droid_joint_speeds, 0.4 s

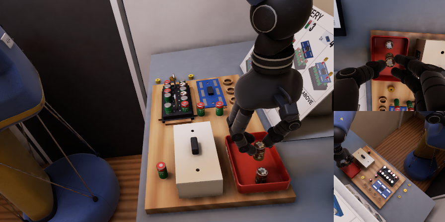R joints -11 120 -8 93 -68 27 -52, 572 -825 132, 0 -1 -100, -87 50 0, 13, tips 0 -19 176, 15 19 178, -15 15 176. Torso joints 539. Base. Camera 287 -1038 515, 30 71 -64, 86 -50 -15

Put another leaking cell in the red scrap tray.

[-0.08, -0.08, 0.01, 0.01, 0.08, -0.08, 0.02, 1.00, 0.000, 0.000, 0.000, 0.000, 0.000, 0.000, 0.000, 0.000, 0.000, 0.000, 0.000, 0.000, 0.000]
